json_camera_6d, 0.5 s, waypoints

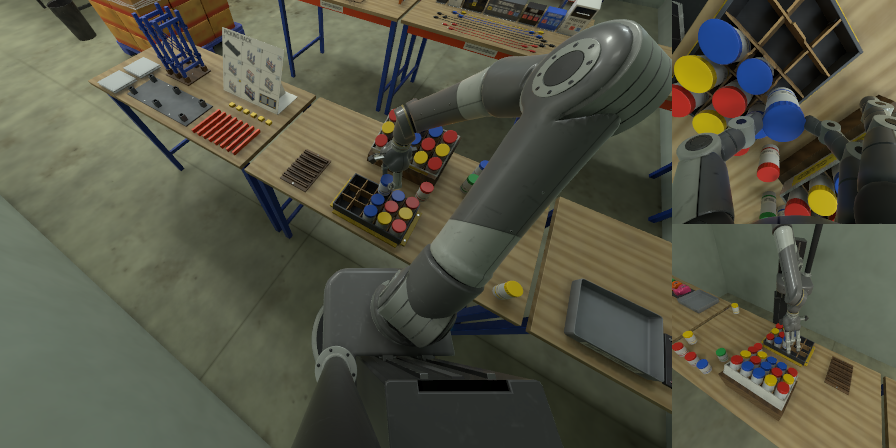R 205 -178 880, -1 42 91, -21 -89 40, 47, tips 0 -36 175, 30 99 175, 0 34 178, -30 108 170. Base. Camera 858, 0 -45 -89
{"arm": {"position": [0.205, -0.178, 0.880], "rotation": [-0.977, 0.186, -0.100, -0.211, -0.890, 0.404], "gripper": 0.047, "thumb": [0.000, -0.036, 0.175], "index": [0.030, 0.099, 0.175], "middle": [0.000, 0.034, 0.178], "ring": [-0.030, 0.108, 0.170]}, "base": [0.000, 0.000, 0.000]}

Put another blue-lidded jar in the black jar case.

{"arm": {"position": [0.205, -0.157, 0.921], "rotation": [-0.977, 0.187, -0.099, -0.211, -0.891, 0.403], "gripper": 0.032, "thumb": [0.000, -0.018, 0.171], "index": [0.030, 0.098, 0.175], "middle": [0.000, 0.004, 0.168], "ring": [-0.030, 0.107, 0.171]}, "base": [0.000, 0.000, 0.000]}
